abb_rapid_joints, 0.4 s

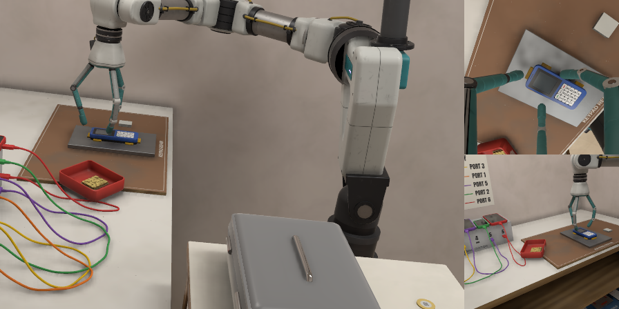R joints 97 37 -86 101 91 -94 -123, 630 -133 58, 0 0 -100, -99 -12 0, 69, tips 0 -41 199, 36 21 199, -35 21 199. Torso joints 256. Base. Camera 305 1325 597, 0 -93 -36, -99 -6 15
MoveAbsJ [97.3,36.8,-86.1,101.1,90.8,-94.0,-122.8], vmax, fine, tool0;
g_MoveTo 69.2;
Set_thumb [0.0,-40.7,199.4];
Set_index [36.0,20.6,199.2];
Set_middle [-35.3,20.6,199.3];
Set_torso [256.4];
Set_base [0.0,0.0,0.0];

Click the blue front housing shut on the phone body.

MoveAbsJ [96.9,39.4,-86.1,106.4,88.4,-92.3,-120.4], vmax, fine, tool0;
g_MoveTo 38.2;
Set_thumb [0.0,-22.8,199.5];
Set_index [21.8,12.2,199.3];
Set_middle [-21.0,11.9,199.4];
Set_base [0.0,-0.1,0.0];
